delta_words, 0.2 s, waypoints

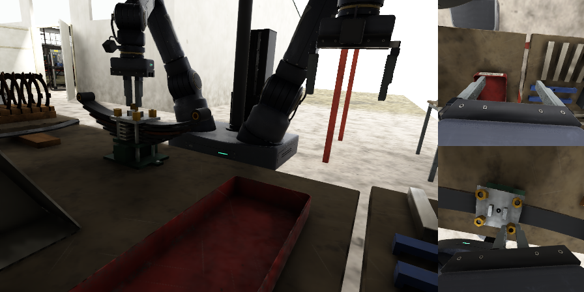R -241 101 762, 0 100 0, -97 0 24, 18. L 231 24 489, 0 100 0, 85 0 -53, 110. Base. Camera 258, 1 28 96, 100 -5 0

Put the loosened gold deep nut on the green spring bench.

R down 1 tipaway 0 close 6 L right 0 B500500500
